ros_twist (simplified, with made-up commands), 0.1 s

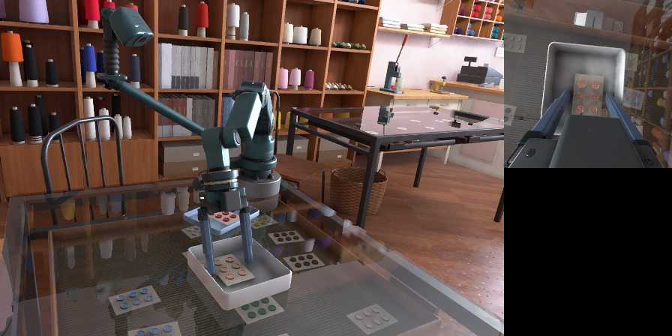R 373 -253 25, 36 3 -93, 8 -100 0, 69. Camera 936 -536 426, -83 46 -32, 46 88 8

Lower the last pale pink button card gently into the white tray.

twist: {linear: {x: 0.000, y: 0.000, z: 0.000}, angular: {x: 0.00, y: 0.00, z: 0.00}}
gripper: {position: 0.074}
